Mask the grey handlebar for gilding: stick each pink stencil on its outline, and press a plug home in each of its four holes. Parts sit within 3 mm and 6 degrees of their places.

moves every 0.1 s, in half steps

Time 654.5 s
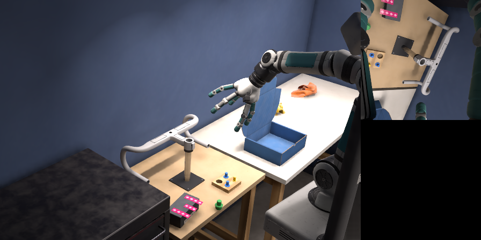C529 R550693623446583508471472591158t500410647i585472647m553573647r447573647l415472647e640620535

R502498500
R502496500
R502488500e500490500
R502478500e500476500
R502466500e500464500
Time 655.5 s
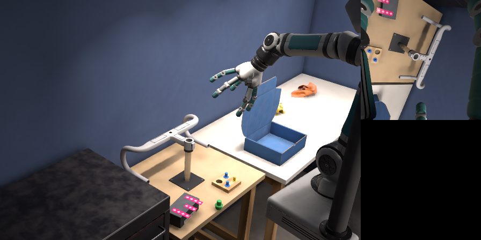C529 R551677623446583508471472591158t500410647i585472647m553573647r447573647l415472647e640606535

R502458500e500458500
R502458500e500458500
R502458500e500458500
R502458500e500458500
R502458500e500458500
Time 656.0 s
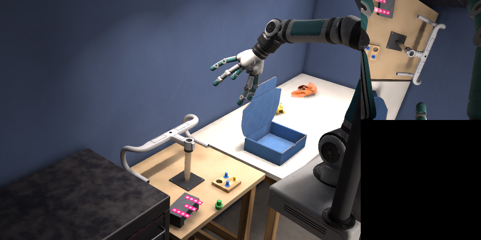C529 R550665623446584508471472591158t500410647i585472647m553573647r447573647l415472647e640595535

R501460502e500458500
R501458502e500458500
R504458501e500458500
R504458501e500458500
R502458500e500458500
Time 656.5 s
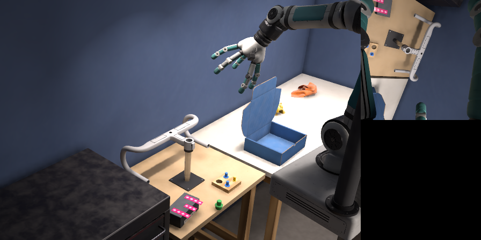C529 R550654623446584508471472591158t500410647i585472647m553573647r447573647l415472647e640584535

R502456500e500458500
R502456500e500458500
R502458500e500458500
R502460500e500458500
R504466501e500458502
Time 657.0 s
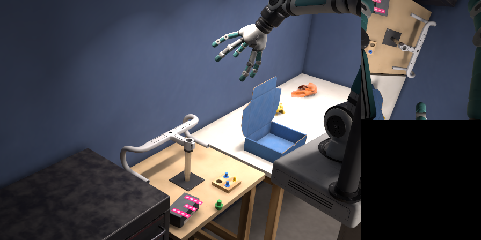C529 R550643623446583508471472591158t500410647i585472647m553573647r447573647l415472647e640572535

R504476501e498464501
R502488500
hold
hold
hold
hold
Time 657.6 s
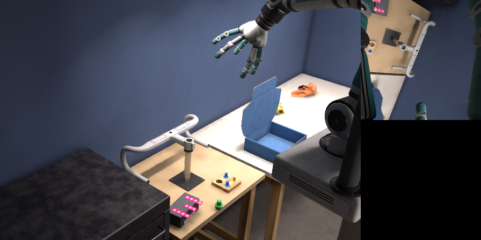C529 R550641623446584508471472591158t500410647i585472647m553573647r447573647l415472647e640568535

hold
B503497500
B511491500
B523482500
B533473500
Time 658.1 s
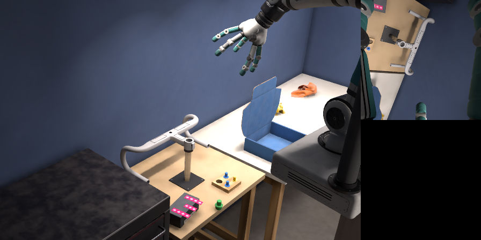C529 R550640630445583509471471591158t500410647i585472647m553573647r447573647l415472647e639568541

B540466500
B545462500
B547462499
B544463499
B539467500
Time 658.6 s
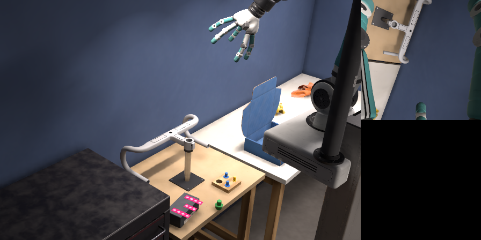C529 R549641663446584508471472592158t500410647i585472647m553573647r447573647l415472647e638568571

B532474500
B523482500
B512491500
hold
hold
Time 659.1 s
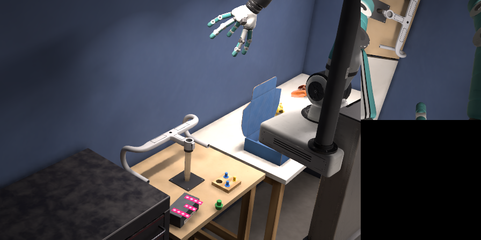C529 R549641673446583508471472591158t500410647i585472647m553573647r447573647l415472647e638568584

hold
hold
hold
hold
hold
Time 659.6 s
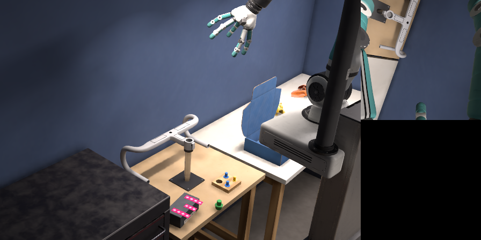C529 R548641673446584508471472591158t500410647i585472647m553573647r447573647l415472647e638568585

hold
R500500498
R496510491496504501500t500504500i496501500m498497500r502497500l504501500
R490524483492510500500t500507500i493502500m496494500r504494500l507502500
R480540471485514501500t500510500i491503500m494492500r506492500l509503500
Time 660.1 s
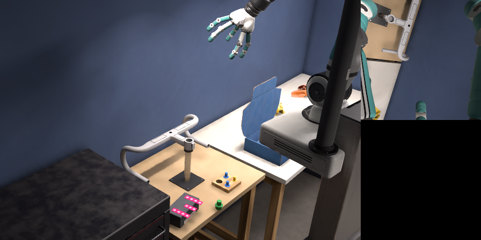C529 R547645670446584508475476594153t500416647i580474647m550568647r450568647l420474647e638568585

R473552460482518500500t500510500i491503500m494492500r506492500l509503500
R467560457480520499500t500509500i490503500m494492500r506492500l510503500
R468562455478522499500t500506500i490504500m494491500r506491500l510504500
R468562453478522497500t500505500i490504500m494491500r506491500l510504500
R468562453480522497500t500505500i490503500m494491500r506491500l510503500
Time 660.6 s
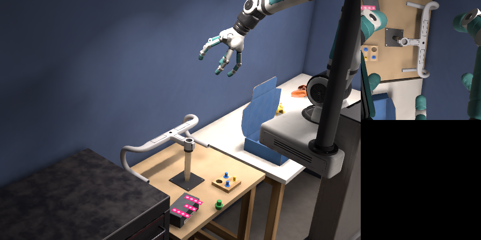C529 R538660659448586502493493599126t500427647i566479647m541556647r459556647l434479647e636567590

R466564453480520497500t500506500i496501500m498497500r502497500l504501500
R466562453481520495500t500507500i496501500m497497500r503497500l504501500
R466562453481522493500t500508500i496501500m498497500r502497500l504501500
R468562453481522493500i486504499m491488499r509488499l514504499
R468562453483522494500t500498500i500500499m500500499r500500499l500500499
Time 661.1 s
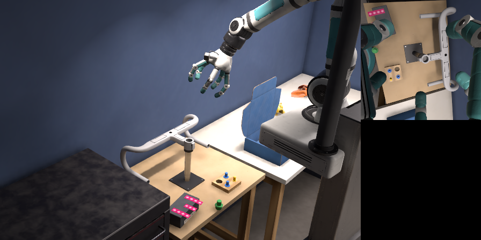C529 R528679645454589496515512598101t500438647i554482647m534546647r466546647l446482647e628567599

R468562453485522494500t500499500i501500500m501501500r499501500l499500500
R468562453485520494500t500501500i501500500m500501500r500501500l499500500
R468562453485522494500i501500500m501501500r499501500l499500500
R466560453487522493500t500503500i501500500l499500500
R469560451489522493500
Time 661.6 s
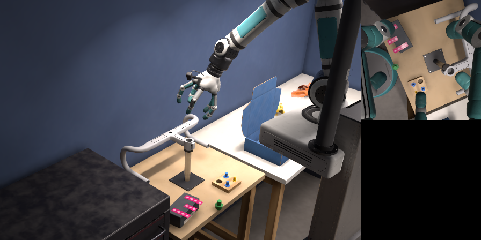C529 R518697631459591494536522590105t500439647i557482647m536549646r464549646l443481647e613568605

R469560451491522496500
R468560453491522496500
R470558456491522496500
R473552458493520496500
R481538469494514499500
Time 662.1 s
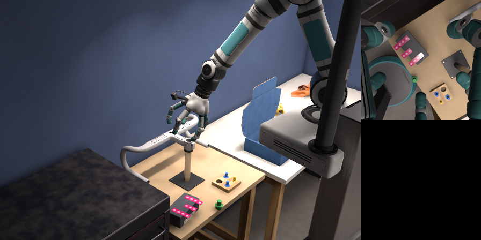C529 R509713619463593495555526579106t500439647i558481647m536549646r464549646l442481647e595574607

R489524479496510499500
R496510491
hold
hold
hold
hold
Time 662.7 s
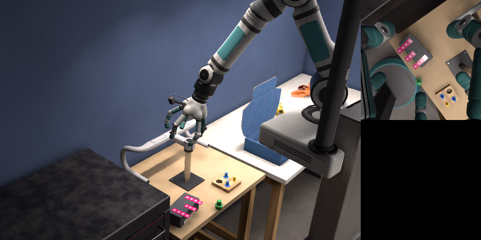C529 R508715618463593495557527577106t500439647i558481647m536549646r464549646l442481647e591576607

R504496499
R506496499
hold
hold
hold
R505506497502504500500t500503499i497501500m498497500r502497500l503501500
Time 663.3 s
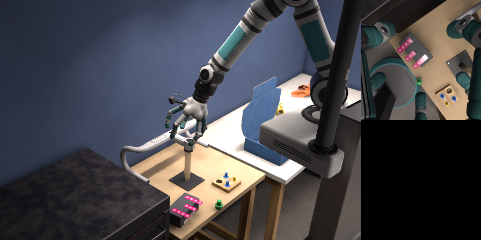C529 R508715618463593495557527577106t500439647i558481647m536549646r464549646l442481647e592575606

R508518494503506503500t500506499i493502500m496494500r504494500l507502500
R511530488505510503500t500509500i490503500m494492500r506492500l510503500
R514538485508514502500t500511500i489503500m493491500r507491500l511503500
R516548483510516502500t500511500i489504500m493491500r507491500l511504500
R517554481511516505500t500511500i489504500m493491500r507491500l511504500
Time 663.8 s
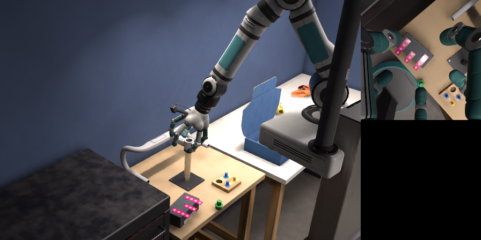C529 R510724615461592505565524572080t500452646i546485647m528539647r472539647l454485647e586578604

R519558480513514505500t500511500i489504500m493490500r507490500l511504500
R517558479513512505500t500511500i488504500m493490500r507490500l512504500
R517558479513512507500t500511500i488504500m493490500r507490500l512504500
R517558481513512507500t500511500i488504500m493491500r507491500l512504500
R517558481515508508500t500511500i489503500m493491500r507491500l511503500
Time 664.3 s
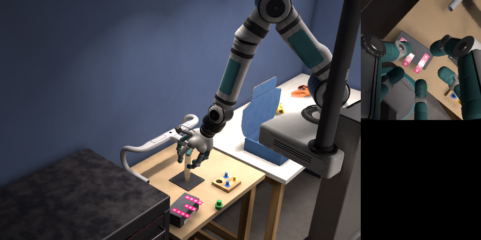C529 R514740610457588520572519566046t500469647i529491647m518525647r482525647l471491647e572587597

R517558481515506508500t500504499i494502498m496495498r504495498l506502498
R517556479513506507500t500515493i479507489m487482489r513482489l521507489
R517556479513504507500t500502500i498501500m499498500r501498500l502501500
R519558480513502507500t500501500i498501500m499498500r501498500l502501500
R519558482512502509500t500509495i487504492m492489493r508489493l513504492
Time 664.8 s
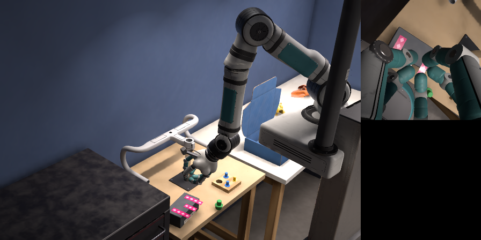C529 R518754606454583532574516565020t500480644i515495643m510514643r490514643l485495643e558603586

R519558482512502511500t500499502i504498503m502503503r498503503l496498503
R519558480512500511500t500503499i496501498m497497498r503497498l504501498
R519556480512498509500t500509496i488504493m492489492r508489492l512505493
R517556481512496511500t500496502i507498503m504505503r496505503l493498503
R518558484509496513500
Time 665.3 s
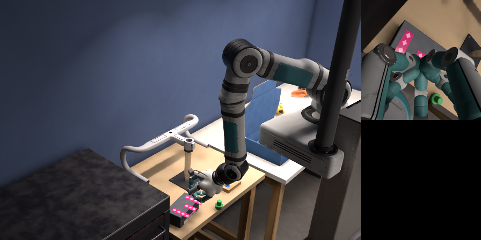C529 R522772600445573542572515568008t500486642i509496641m506509641r494509641l491496641e550624572

R519560482509496513500
R516558483509496513500
R516558483509496514500
R514558485506496516500
R511558488506496518500
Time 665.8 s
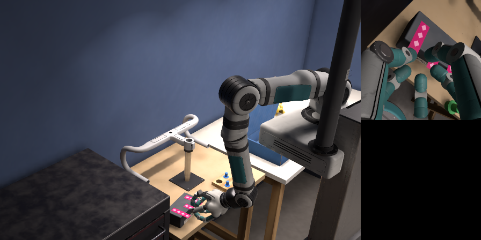C529 R525786596436563545568518571027t500478646i520493646m513517646r488517646l480493646e549649560

R508552494504498519500
R503542497504500517500
R498526501503500515500
R495514503500502510500
R497506503
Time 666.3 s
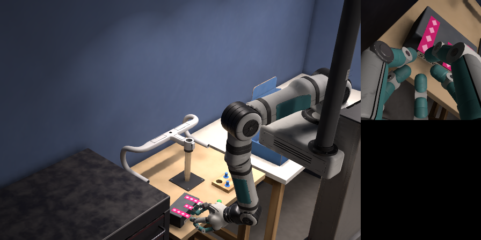C529 R525797595427550547564526572027t500478646i521493646m513517646r487517646l479493646e552666556

R500502502500500502500
hold
hold
hold
R502498500
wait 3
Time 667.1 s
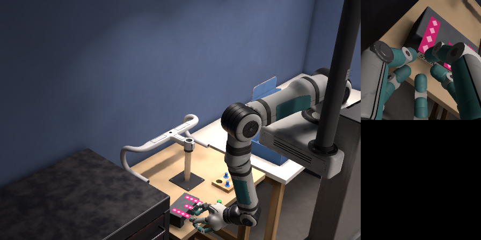C529 R525798595427550546564527572027t500478646i521493646m513517646r487517646l479493646e552667556

R485500511
R473500518
R473500520
R477500517
R487498509
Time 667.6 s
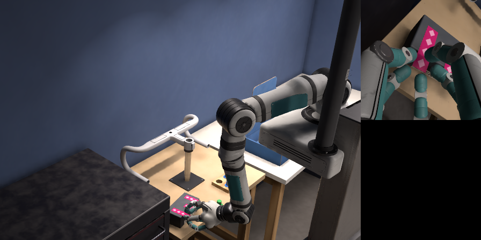C529 R519798599427550547564527572027t500478646i521493646m513517646r487517646l479493646e549667562

hold
hold
Rt500501500i499501500m499499500r501499500l501501500
Rt500504500i496502500m497496500r503496500l504502500
hold
Rt500504500i496501500m497496500r503496500l504501500
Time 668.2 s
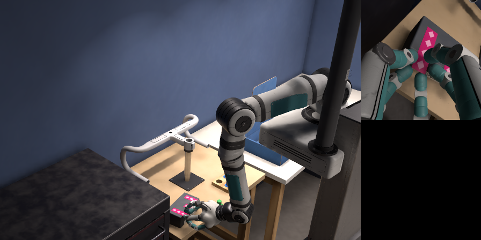C529 R519798599427550546564527572023t500480646i519494646m511515647r489515647l481494646e549667563

Rt500504500i495501500m497496500r503496500l505501500
Rt500504500m497496500r503496500
Rt500504500i495501500m497496500r503496500l505501500
Rt500505500i495502500m499500500r503495500l505502500
Rt500499500i495502500m500500499r500500499l505502500
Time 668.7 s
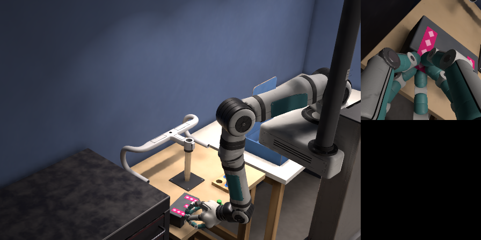C529 R519798599427550546564527572011t500486647i512496647m508511647r492510648l487496647e549667563

Rt500499500i495502500l500500499
Ri494502500
Ri493502502
Rt500502499i497501498m498498499r501498499l504501499
Ri499501496
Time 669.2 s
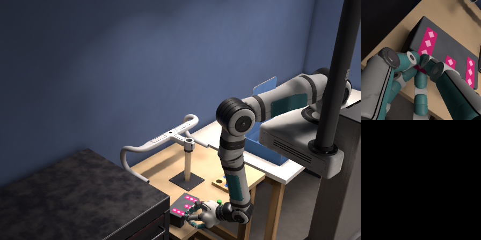C529 R519798599427550546564527572013t500485647i507498650m509512647r492511646l487496646e549667563

hold
Rl503501499
hold
R501498502
R500488502
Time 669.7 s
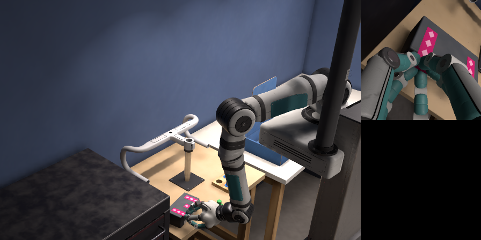C529 R519798599427550546564527572012t500485647i507498646m509512647r492510646l489496647e549667563

R497474505
R490462508
R483456512
R475448519
R470440522500500498500
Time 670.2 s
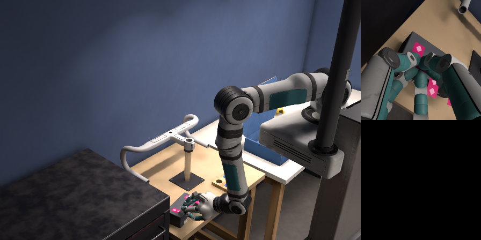C529 R515788601427550546564527572012t500486647i507498646m509512647r493510646l489496647e546656567

R473436520502498492500
R477440519503494486500
R481446520503488478500
R480452524503484470500
R479454534502482467500
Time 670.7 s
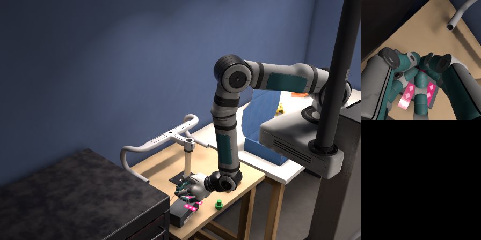C529 R508773607432560542561515578012t500486647i507498646m509512647r493510646l489496647e545634579

R478452542502480467500
R473450551501480469500
R469448558501478471500
R467444568503476472500
R467442576502474474500
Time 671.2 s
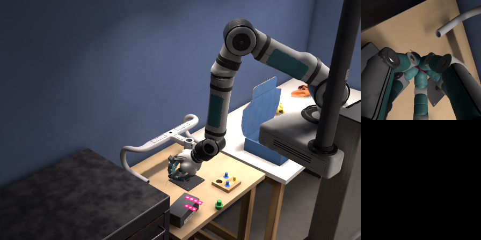C529 R501762619443576532548499588012t500486647i507498646m509512647r493510646l489496647e552612601

R466444582502472476500
R465446586501472478500
R462448588503470480500
R465450586503470480500
R468456583501470480500
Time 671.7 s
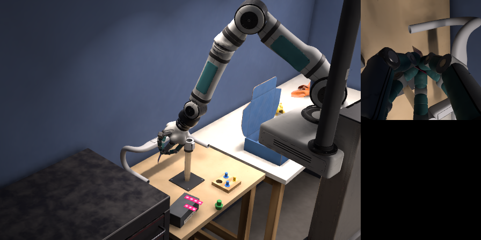C529 R490747644455587519519488598012t500486647i507498646m509512647r493510646l489496647e562601618

R469460577500470482500
R471464575500470484500
R476468574500468484500
R477474569498468483500
R479478563496468483500
